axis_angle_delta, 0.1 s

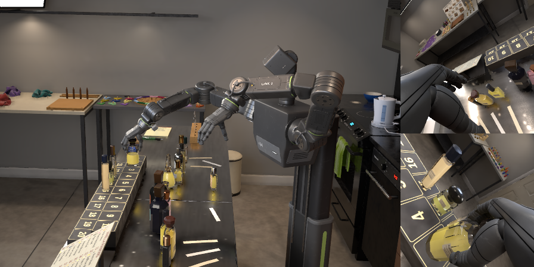R 578 -438 1096, -2 -13 -99, 99 -13 0, 47, tips 13 10 105, 18 70 105, 3 71 106, -11 66 102, -23 66 92. L 447 170 1308, 0 0 -100, -100 0 0, 81, tips 13 10 103, 18 -89 104, 3 -89 105, -11 -90 102, -24 -88 86. Base. Camera 1113 1687 1810, -36 -89 -28, -93 37 2

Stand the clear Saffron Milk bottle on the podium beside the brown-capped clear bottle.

right position: 1.1 -6.1 0.6; rotation: -0.57 -0.15 -0.81 1.0; gripper: 3.3; thumb: -0.1 1.0 -0.1; index: 0.0 -0.5 0.0; middle: 0.0 -0.6 -0.1; ring: 0.0 -0.2 0.0; little: 0.0 0.0 0.0
left position: 0.0 0.0 0.0
